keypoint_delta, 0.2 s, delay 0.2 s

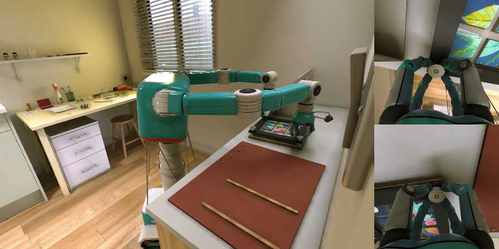R 471 413 755, 1 100 0, -100 1 4, 27, tips 0 -19 123, 21 0 123, 0 21 124, -21 0 124. L 434 413 1053, 0 100 0, 34 0 -94, 27, tips 0 20 123, 21 0 124, 0 -21 124, -21 0 123. Base. Camera 472, -3 38 92, 100 8 0

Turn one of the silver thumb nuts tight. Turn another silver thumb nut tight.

R500501500482499507517499494t500509497i488500495m500487495r513500495 L499501500502499519503500482t500494498i491500496m500509496r508500497 B500500500
